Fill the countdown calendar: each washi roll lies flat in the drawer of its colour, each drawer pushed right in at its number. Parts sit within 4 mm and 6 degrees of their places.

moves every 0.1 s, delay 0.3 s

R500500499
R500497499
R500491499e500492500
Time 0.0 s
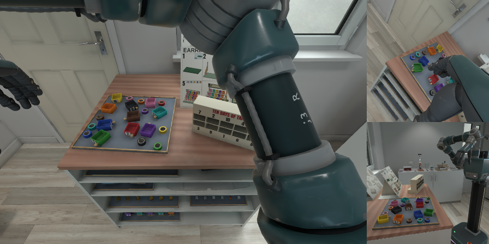C542 R429545296500600500461501592096t515488623i521606624m504606625r487607622l472604602e514504307 E477542

R500483498e500483500
R500476498e500478500
R500473498e500478499
R499476499e499479500
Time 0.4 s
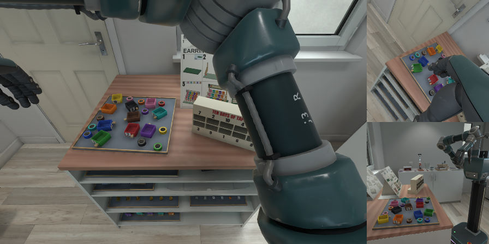C542 R429544296500600499461501592096t515488623i521606624m504606625r487607622l472604602e514505307 E477542

R499478499e499479500
R499480499e500480501
R500480498e500480501
R500482498e500480502
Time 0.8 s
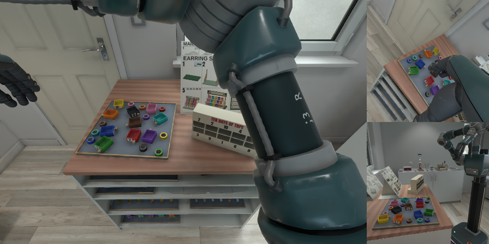C542 R428543296500600499461501592096t515488623i521606624m504606625r487607622l472604602e514504307 E477542

R500487499e500484502
R500495499
hold
hold
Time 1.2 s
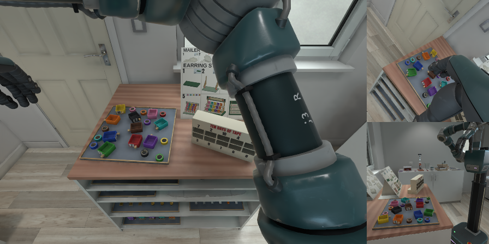C542 R428544296500600499461501592096t515488623i521606624m504606625r487607622l472604602e514505307 E477542

hold
hold
B501501499
B503505497
B508512494
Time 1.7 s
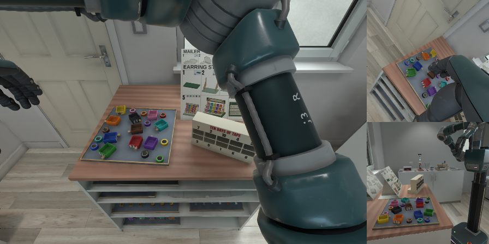C542 R429545296500600499461501592096t515488623i521606624m504606625r487607622l472604602e514504307 E477542

B514520489
B519528485
B523535482
B527540479
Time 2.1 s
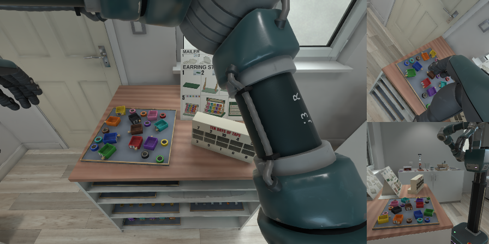C542 R428544296500600499461501592096t515488623i521606624m504606625r487607622l472604602e513504307 E477542

B531545475
B534549473
B537553471
B539556469
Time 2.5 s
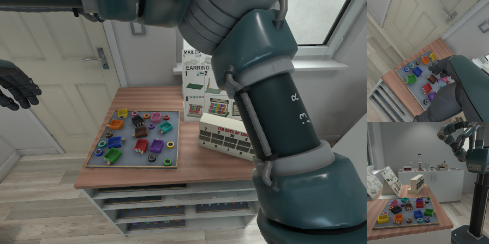C542 R428545296500600499461501592096t515488623i521606624m504606625r487607622l472604602e513504307 E477542

B541558468
B541559468
B542559468
B541558467
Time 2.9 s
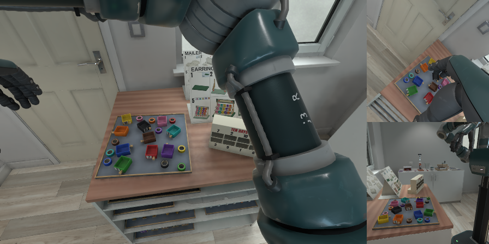C542 R428544296500600499461501592096t515488623i521606624m504606625r487607622l472604602e514504307 E477542

B540557468
B538555470
B536551472
B532547474
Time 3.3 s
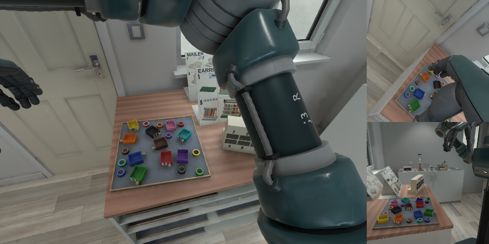C542 R429545296500600499461501592096t515488623i521606624m504606625r487607622l472604602e515504307 E477542

B529542477
B525537480
B521530483
B516523487
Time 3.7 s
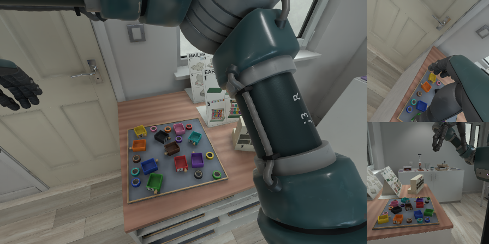C542 R429545296501600499461501592096t515488623i521606624m504606625r487607622l472604602e515504307 E477542

B511516491
B506509495
hold
hold
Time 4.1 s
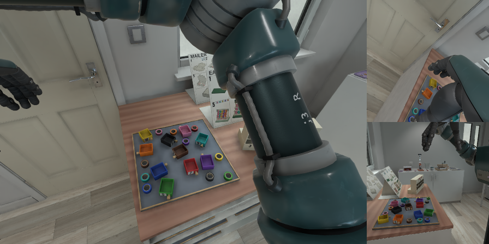C542 R429545296501600499461501592096t515488623i521606624m504606625r487607622l472604602e515504307 E477542

hold
hold
hold
hold
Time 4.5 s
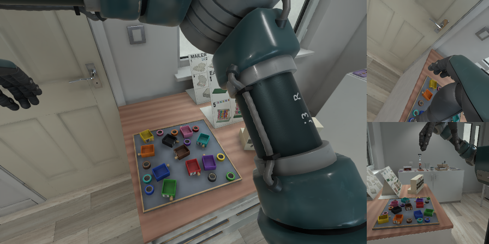C542 R429544296500600500461501592096t515488623i521606624m504606625r487607622l472604602e515504307 E477542

hold
hold
hold
Ri499500500m500495500r500499500
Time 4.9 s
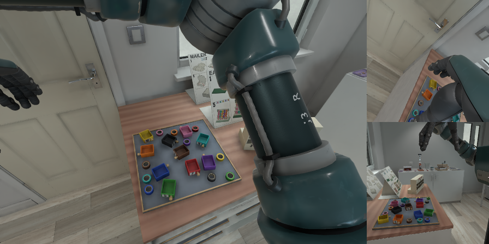C542 R429544296500600499461501592096t515488623i521606624m504606625r487607622l472604602e514504307 E477542

Ri497500500m500471496r500482501l500495503
Ri495500500m501447477r501452490l503467506
Rm502449460r502438461l507440489
Ri497500500m502471456r502458450l507444459
Rm501490473r501484463l502473455
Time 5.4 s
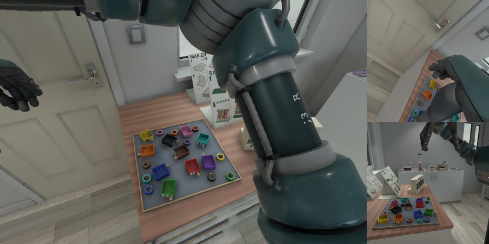C542 R429544296500600499461501592093t515488623i519606624m504585623r488594623l472600605e514504307 E477542

Rr501499482l501496474
Rm500499497l500501493
R500501499t500502501i500494502r500500495l501500495
R504509501500504500500t500507501i500488501
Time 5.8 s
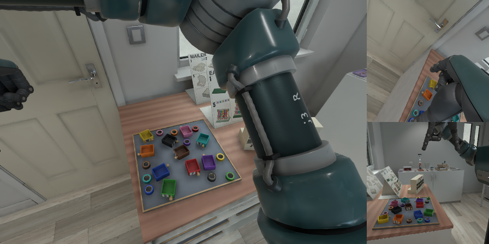C542 R429544296500600499461501592072t515488623i515605624m506544576r490540572l478538566e514504307 E477542

R510520504500508500500t500512501i500486501
R516532507500512500500t500514501i500489500
R520541510500516500500i500490500
R522546511500518500500i500488500
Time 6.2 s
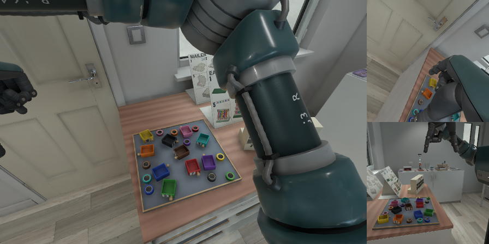C542 R430547297500600499465501593063t515491624i515595626m506543575r490540566l479539560e515504308 E477542

R522547511500518500500t500503498i500489500
R522546510500518499500t500508500i500489500
R522546510500518499500t500511500i500488500
R522546510500518500500t500511500i500487500
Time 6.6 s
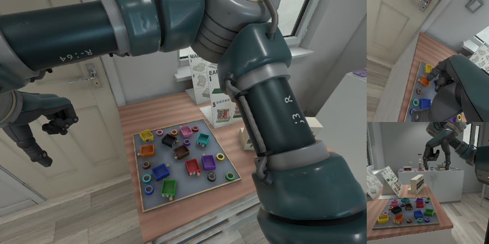C542 R438564301500600499487501599043t515504625i515580626m506543575r490540566l479539559e517509312 E477542

R523546511500518500500t500509500i500491500
R523546511500518500500t500510500i500493500
R522546511501518499500t500511500
R522546510500518499500t500512500
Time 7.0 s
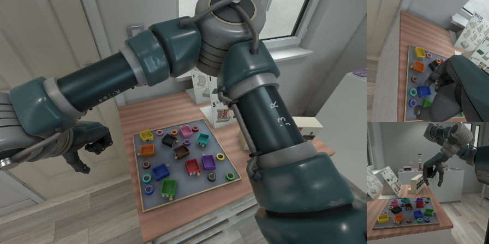C542 R448584306500600499513501599024t515516625i515566626m506543574r490540566l479539559e517516316 E477542

R522546510500518500500t500507498i501492497m500500499
R522546511500518500500t500501500i500500499m500501500e502525509
R522546511500517500500t500502500i500502500
R522545511501517500500
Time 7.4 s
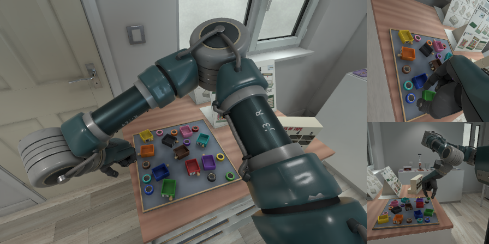C542 R457603311500600499538501592008t515529625i515561626m506543574r490540566l479539559e517526321 E477542

R522545510500517499500
R518538509500515499500m500499500
R514529506500512500500
R508516502501507500500
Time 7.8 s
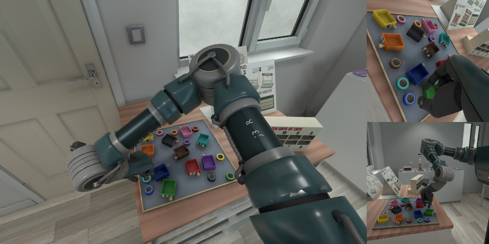C542 R467623316500600500560500580006t516532624i516560625m506544575r490540566l479539559e519538325 E477542

hold
R499499499
hold
hold
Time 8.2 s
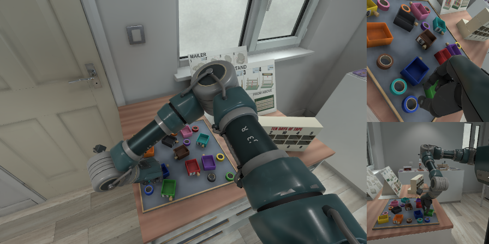C542 R472634318500600500571500570005t516532624i516560625m506543575r490540566l479539559e521546326 E477542

hold
hold
R499499498
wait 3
R500503498
R500507498
R500513498
R499518498
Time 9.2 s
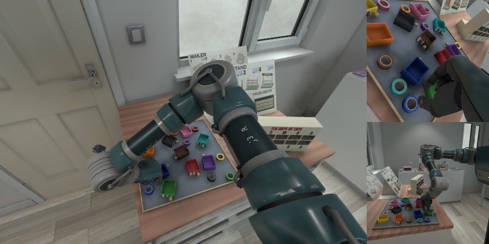C542 R472633318500600500571500570005t516532624i516560625m506543575r490540566l479539559e520546326 E477542

R499520498
R500519499500500500500t500503500i500499500
R501515498t499505500i500497500
R500510498i500497500
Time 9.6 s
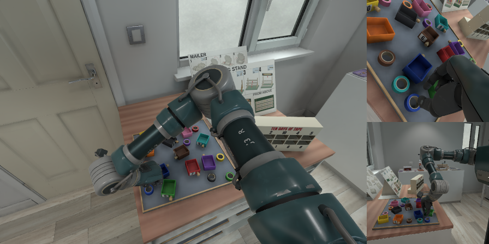C542 R472638318500600500571500570005t516532624i516560625m506543575r490540566l479539559e519549327 E477542

R499504499t499505500i500496500
Rt500505500i500496500
Rt500505500i500496500
Rt500502499i500499499
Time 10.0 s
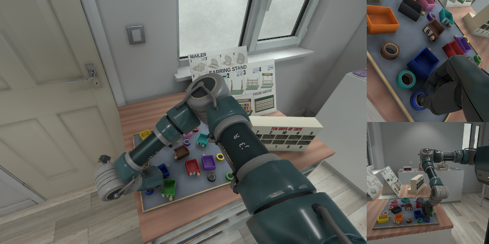C542 R472645318500600499571500570000t515536624i516558625m506543574r490540566l479539559e518554326 E477542

R500500499t501506498i501494498m500500498r500501499l500500499
Rt502510496i502490496m500500497r500500497l500500497
Rt502511496i502489496m500500497l501500497
Rt501511496i502489496m500500497r500500497
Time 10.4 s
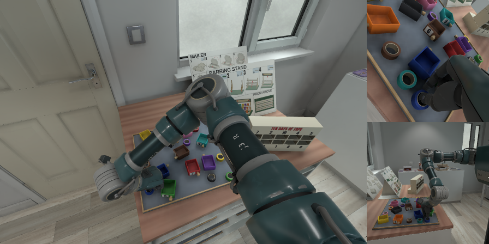C542 R472645318500600500571500570000t515539625i516556626m506543574r490540566l479539559e518554326 E477542

Rm500500497r500500497l501501497
R500495498m500500497
R500489499m500500497r500500497l500500498
R499479499500499500500m500500497r500501497l500500498
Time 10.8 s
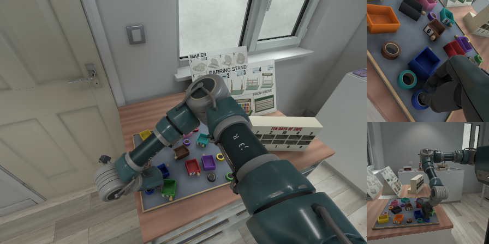C542 R472645318500600500571500570000t515540624i517555625m506543571r490540563l479539556e518554326 E477542

R500473500
R502476506502496498500m500500497r500501498l500501498
R505484512504491496500
R507492518507487494500
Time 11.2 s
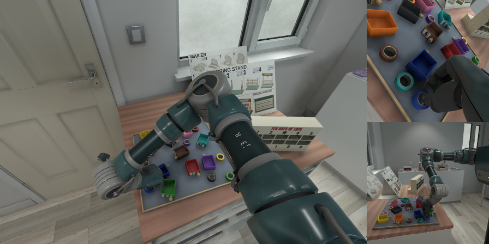C542 R472641318500600499571500571000t515540624i517555625m506544567r490540559l479540553e519551327 E477542

R510498522508485494500m500501498r500501499l500501499
R510500523509484494500
R510500522509484494500
R508500518508487496500t502511496r499501499
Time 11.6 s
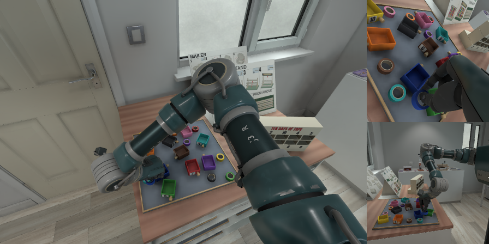C542 R474634323505600505562493578000t515540624i517555625m506544564r490541557l478540552e521545326 E477542

R506500512505491497500
R503499506503495498500
hold
hold
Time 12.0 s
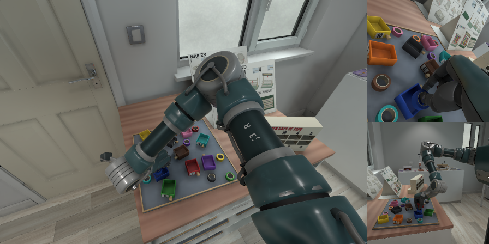C542 R479634333510598518543479588000t515540624i517555625m506545563r490542556l478541551e523541326 E477542

hold
R499505498
R500510499
R500517499
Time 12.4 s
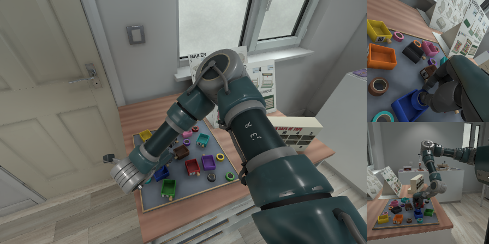C542 R479634335510597521538476589000t515540624i517555625m506545563r490542556l478541551e523541326 E477542

R500521498500500501500t501508497i501492497
R499518498t500503499i500497499
R499511499t500499500i500501500
Rt500499500i500501500
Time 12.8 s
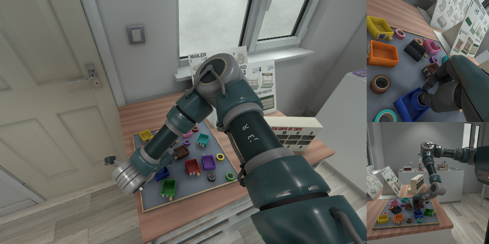C542 R479638335510597521538476589000t515540624i517555625m506545563r490542556l478541551e522543327 E477542

Rt500498500i500502500
Rt500498500i500502500
Ri500502500
Rt501498500m500500502r500499502l500499501
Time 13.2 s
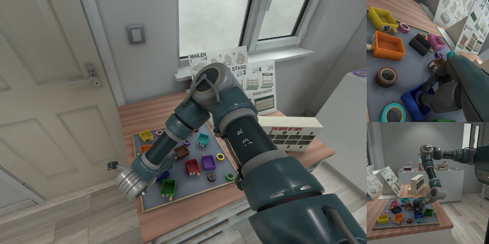C542 R479643335510597521539477589000t515538624i516557625m506545563r490542556l478541551e521548327 E477542

Rt500496500i499502500m500497504r501497503l501497503
R500497499i499502500m500499507r500499506l501498505
R500492499m500500504r500499504
R500485499t500499500m500500503r500499503l501500503
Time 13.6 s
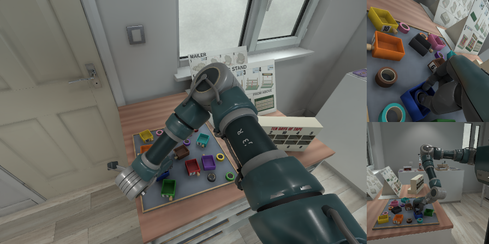C542 R479643335509597521539477589000t515536624i517559625m506545563r490542556l478541551e521548327 E477542

R499479499m500499503r500500502l500500502
R499480499m500499503r500500502
R499485498m500500502r500500502l500500502
R500492498m500501502r500500502
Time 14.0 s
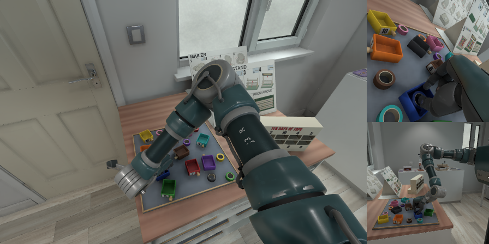C542 R479640335510597521538477589004t515533624i516561625m506543569r490540562l479539556e522545327 E477542

Rr500500502l501500502
Rm500501502
hold
R499500499
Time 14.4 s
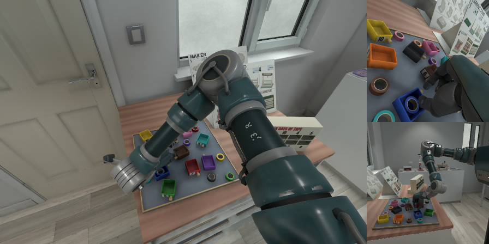C542 R479634335509597521539477589004t515533624i516561625m507543572r490540564l478539558e524541326 E477542

R497500498500498500500
R495499497499495500500
R493499496497490501500
R490499496495487502500e511497501
R489499495494485502500e518503503
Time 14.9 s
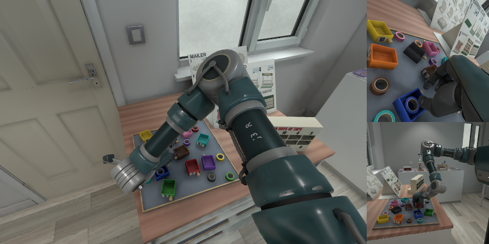C542 R479634335509597521537477590004t515533624i516561625m507543574r490540566l479539560e524541326 E477542

R488499495495484501500e517502503
R488500495495483501500
R487499495494483501500
R487499495494483501500
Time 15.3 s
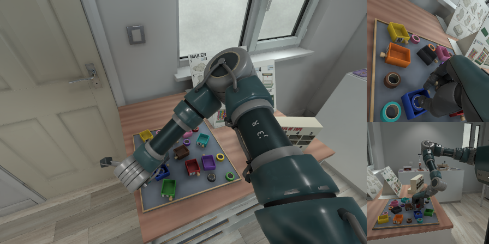C542 R475634333504599515519484597004t515533624i516561625m507543574r490540566l479539560e528540327 E477542

R487499495494484500500
R488500495494484500500
R488499495495485500500
R491499496496488499500
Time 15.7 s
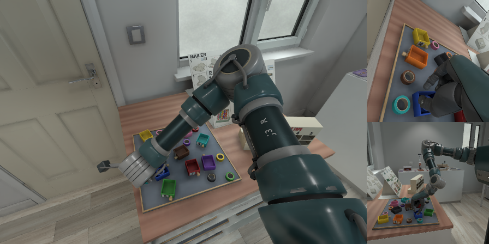C542 R469634331500600507495493600004t515533624i516561625m507543574r490540566l479539560e533538327 E477542

R493499497497493499500e507504501
R496500498499497500500e507506502
R499500499
hold
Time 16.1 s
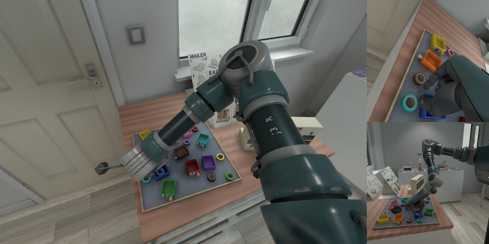C542 R465634330501600500476500597004t515533624i516561625m507543574r490540566l479539560e535537327 E477542

R500500499500500500500
hold
R500500499
R500502499
R499506498
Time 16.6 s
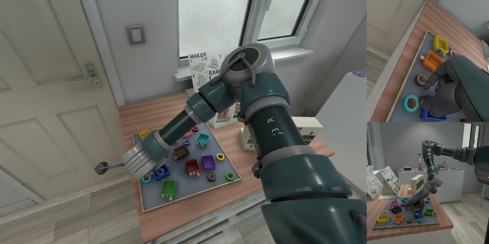C542 R465634330500600499474501597004t515533624i516561625m507543574r490540566l479539560e536538327 E477542

R499513498
R500517499
R500519499
R500519498t500502500i500498500
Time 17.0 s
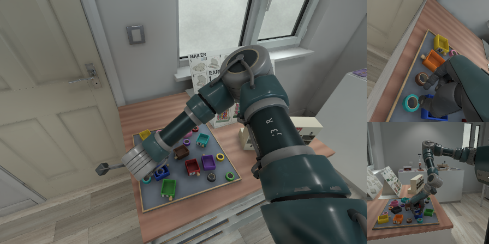C542 R464635329500600499474501597004t515533624i516561625m507543574r490540566l479539560e536539327 E477542

R500515498t500504500i500496500
R500509499t500504500i500496500
R499504499t500504500i500495500
Rt500504500i500495500
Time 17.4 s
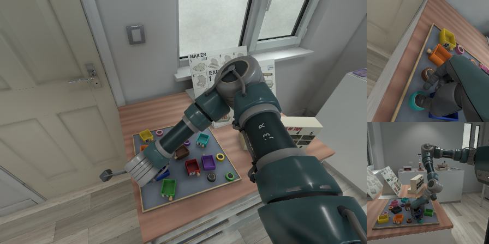C542 R465643329500600499474501597003t515534624i516560625m507543574r490540566l479539560e534545328 E477542

Rt500504500i501495500
Rt501502499i501497499
Rt501506498i501493497m500500498r500501499l500500499
Rt501510496i501490495m500500497r500500497l500500497
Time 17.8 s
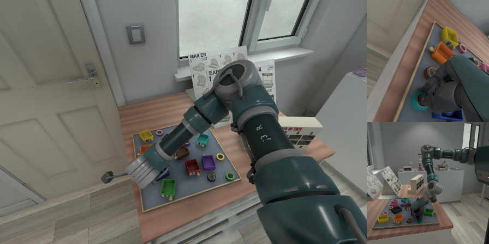C542 R465645329500600499474501597000t515538625i516555626m507543574r490540566l479539560e534547328 E477542

Rt501511496i502490496m500500497l501500497
Rt501511496i502490496m500500497r500500497
R500499498i502489496m500500497r500500497l501501497
R500495498m500500497
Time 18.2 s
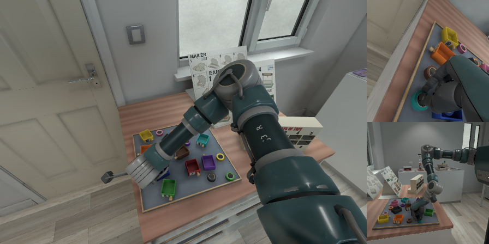C542 R465645329500600499474501597000t515539624i516554625m507544572r490540564l479539558e534547328 E477542

R500490499m500500497r500500497l500500498
R500482499m500500497r500501497l500500498
R501476500
R507476506501500500500m500500497r500501498l500501498
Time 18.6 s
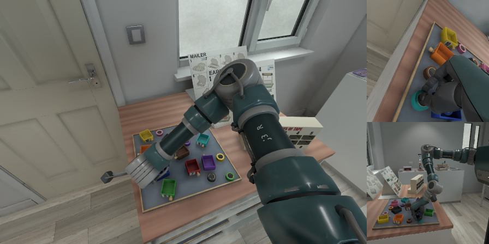C542 R465644329500600500474500597000t515539624i517554625m507544568r490540560l479540554e534546328 E477542

R516482512502500500500e530496499
R528490521503501501500e544507499
R537496528504501501500m500501498r499501499l500501499e552514496
R541500531505501501500e553513493
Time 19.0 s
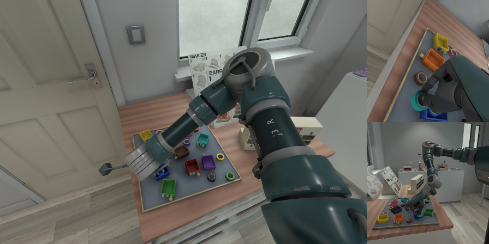C542 R467635331500600500474500597000t515539624i517554625m507544565r490541558l479540552e538540328 E477542

R540501531505501501500e553518489
R539499531505501501500t502510497r500502499e549515486
R540500531505502501500e550519482
R540499531505502501500
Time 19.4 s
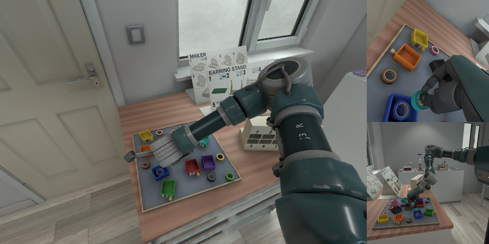C542 R482634343498600506476494597000t515539624i517554625m507545563r490542556l478541551e558545326 E477542

R540501531505501501500
R539499531505501501500e536511479
R540499531505501501500
R541500531505502501500
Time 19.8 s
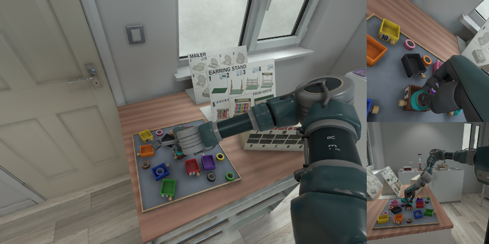C542 R498633357497599513478487597000t515539624i517554625m507545562r490543556l478541551e578551319 E477542

R538499530505502501500
R531500524504501501500
R522499517503500500500
R512499508502500500500
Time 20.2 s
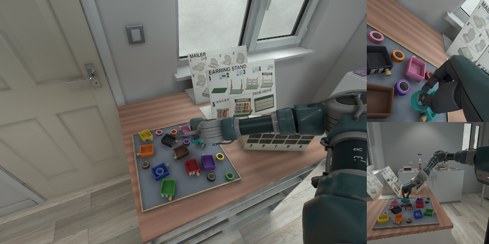C542 R515633371496598519480480596000t515539624i517554625m507545562r490543556l478541551e591554311 E477542

hold
R499499499
hold
hold
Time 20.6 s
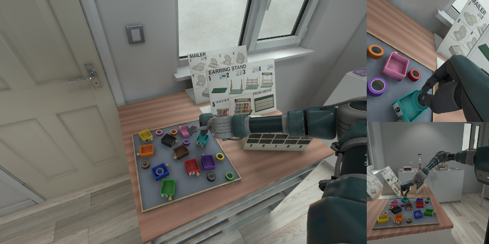C542 R523633378495597523481477595000t515539624i517554625m507545562r490543556l478541551e595555307 E477542

hold
R500504499
R500510499
R499517499
R499520499t501508497i501492497e496512503
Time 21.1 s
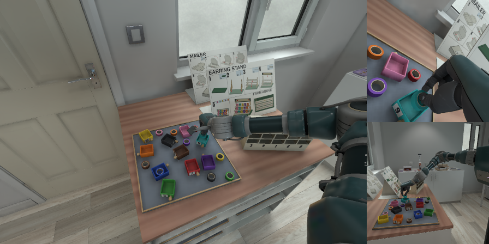C542 R523633378495597523481476595000t515539624i517554625m507545562r490543556l478541551e596555307 E477542

R500516499t500503499i500497499
R500510499t500499500i500501500
Rt500499500i500501500
Rt500498500i500502500
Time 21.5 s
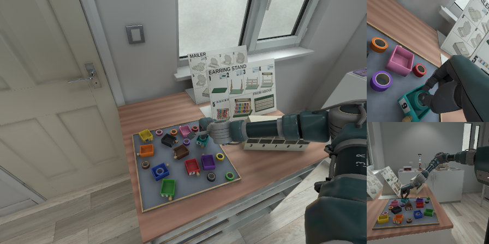C542 R523641378495597523481477595000t515539624i516554625m507545562r490543556l478541551e594557308 E477542

Rt500498500i500502500
Rt500498500i500502500
Ri500502500m500500502r500499502l500499501
Rt500498500i499503500m500497504r500496503l501497503
